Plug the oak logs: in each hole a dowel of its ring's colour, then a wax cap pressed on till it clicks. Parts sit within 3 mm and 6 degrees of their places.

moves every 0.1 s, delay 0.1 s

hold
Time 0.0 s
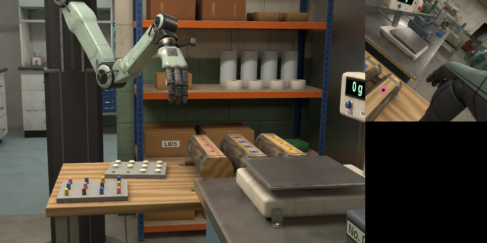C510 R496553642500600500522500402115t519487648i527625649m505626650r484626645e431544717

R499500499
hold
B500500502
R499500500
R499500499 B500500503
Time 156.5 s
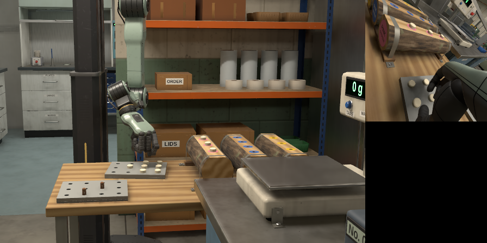C510 R464617682500600500570500429021t522528628i522584630m508552589r487548580e447574784

hold
hold
R503510501t500501500i500498500
R505518503t500505500i501495500
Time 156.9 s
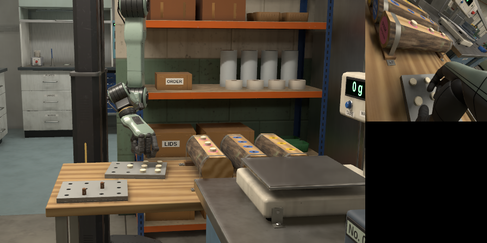C510 R464618682500600500570500429021t522528628i523584630m508552589r487548580e447574785

R503517503
R501512500i501495500
R500507500i500495500
Rt500501500i500495500
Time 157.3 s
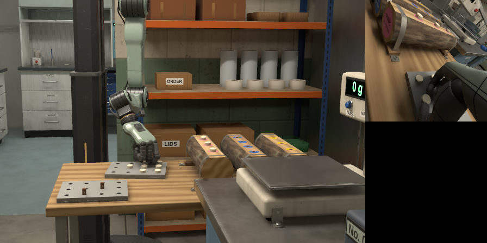C510 R465624682500600500570500429012t522533628i524577630m508552589r487548580e447574786

Rt500502500i500496501
Rt500503500i501496501
Rt500504500i501496501
Rt500500499i500499500
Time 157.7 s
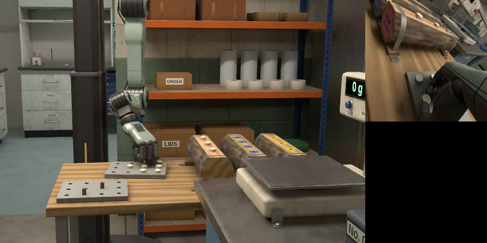C510 R465624682500600500570500429008t522535629i524573631m508552589r487548580e447574786

Rt500502498i500498498m500500497r500501497
Rm500500496r500500496
R500500500t500504499i500497499m500500496
R500493500m500500496r500500497
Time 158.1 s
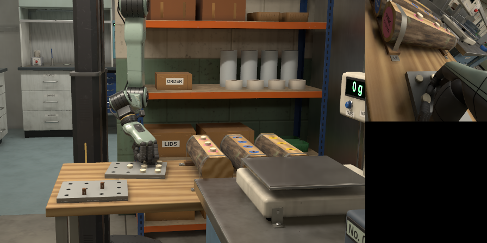C510 R465624683500600500570500429007t522536628i524573630m508552585r487548576e447574786

R500485500m500500496r500500497
R503473500m500500496r500500497
R507464500t500502499m500500496r500501497
R516459501
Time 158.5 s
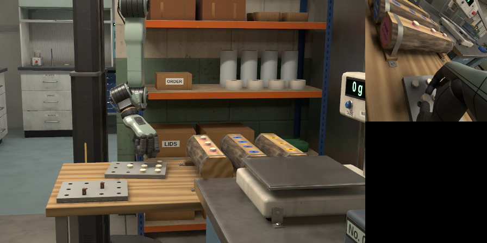C510 R467613683500600500570500428007t522536628i524573630m508552580r487549572e447574785

R526458503m500501498r500501497
R535463504
R540470504500499499500
R545477505
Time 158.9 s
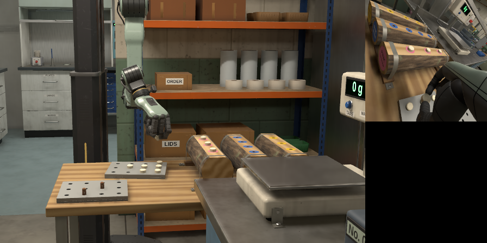C510 R481597684500600499570500429008t522536628i524573630m508553578r487550570e446574780

R548482505
R549485505
R550489505
R551492505
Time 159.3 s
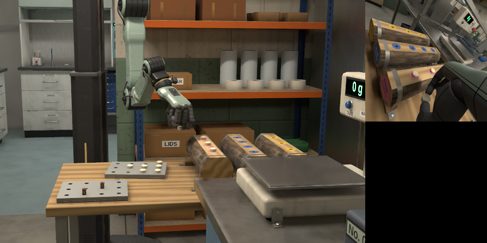C510 R503590686500600500570500429008t522536628i524573630m508553578r487550569e448574774

R551494506500499499500
R551495506
R551497505
R551498505
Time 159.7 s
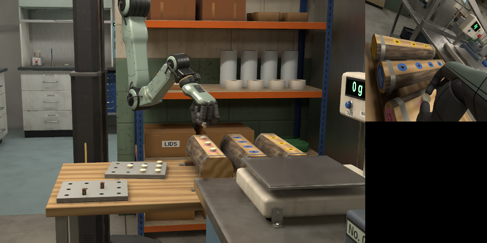C510 R526588689500600500571500429008t522536628i524573630m508553578r487550569e456573766

R551500505
R549506505
R544511505500499500500
R530516503
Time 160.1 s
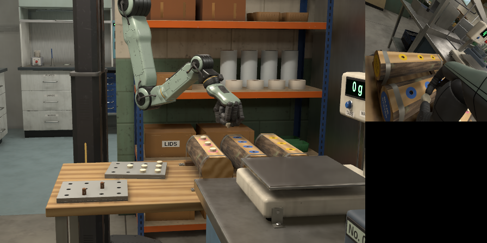C510 R547590691499600500571501430008t522536628i524573630m508553578r487550569e466571760

R515517501
R504511500
hold
hold
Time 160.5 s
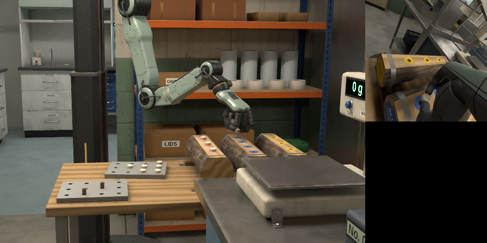C510 R552595692499600500571500430008t522536628i524573630m508553578r487550569e467571761

hold
R500505500
R499508500
R499507501
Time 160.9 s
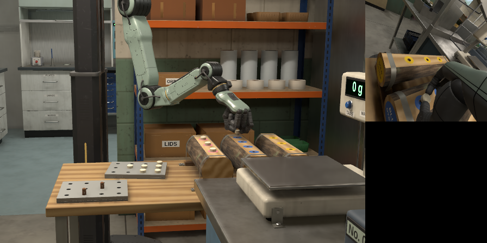C510 R551596691500600500571500430008t522536628i524573630m508553578r487550569e466571761

R499505501
R500505500
R500505500
R500504500
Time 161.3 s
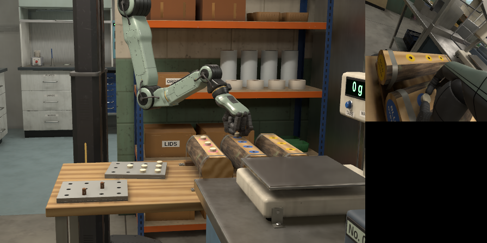C510 R551599692500600500571500430008t522536628i524573630m508553578r487550569e465571762

R500503500
R500502500
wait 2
R500500500t500501499i500498499r500501500
R500499500t500500501i500499500r500500499
R500498500t500499500i500501500r500499500
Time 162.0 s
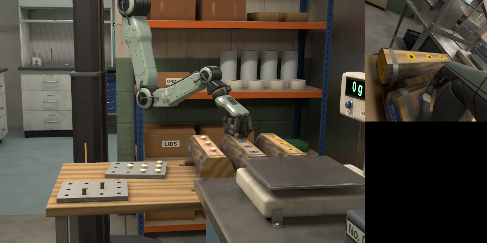C510 R551599692500600500571500430008t522536628i524573630m508553578r487550569e465571762

R500497500t500499500r500499500
R500493500t500499499i500501499
R500490500t500498500i500501500
R500492499t500497500i500503500
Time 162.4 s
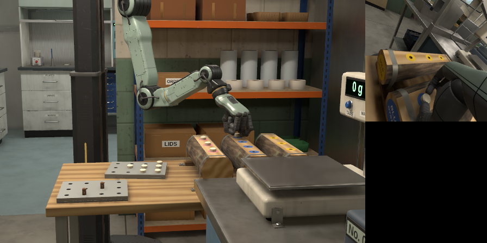C510 R551597692500600500571500430010t522535628i524575630m508553578r487549569e466571761

R500496498t500498500m500500501r500500501
Rt500501500i499503500m500499505r500499505
R500499500500500499500m500500507r500499507
R500500500t500501500m500500507r500499507
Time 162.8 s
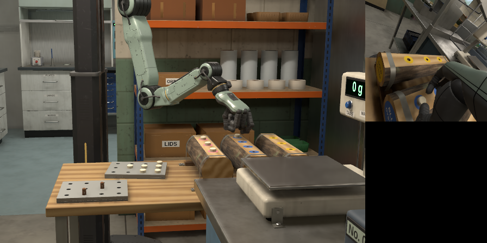C510 R551595691500600500571500430013t522533629i523578630m508553581r487548573e466571761

R499500500500500500500m500500506r500500505
Rt500502500i500498500m500500505r500500504
R500500500t500505500i501495500
R500501500
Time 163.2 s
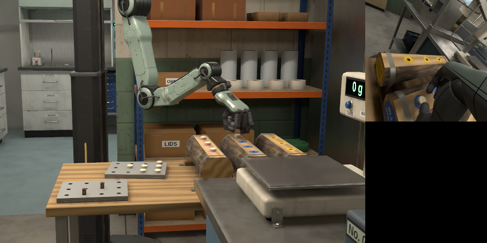C510 R551595691500600500571500430011t522535628i523578630m508553589r487548580e466571761

Ri501495500
R500502500i500495500
R500502500t500501500i500495500
R500503501t500502500i500496500
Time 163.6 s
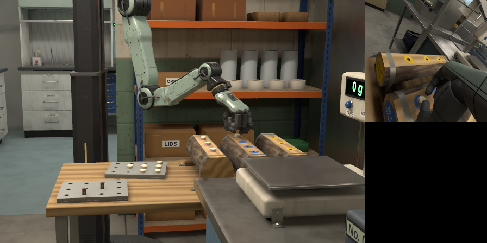C510 R551596691500600500571500430004t522539629i524571630m508553590r487548580e466571761

R500507501t500503500
R500511500t500504500
R499514500t500503500i500500501
R499517501t500503501
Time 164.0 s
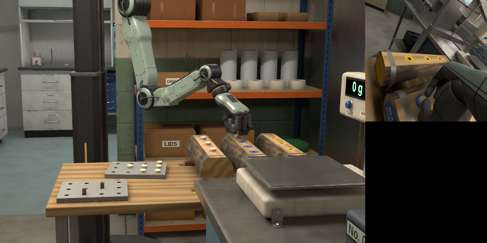C510 R552597691501600499572499430000t522542627i524569630m508553590r487548580e465571762

R499517500
R499517500i500500501
hold
Ri500501501
R499515500t500496502i499504501
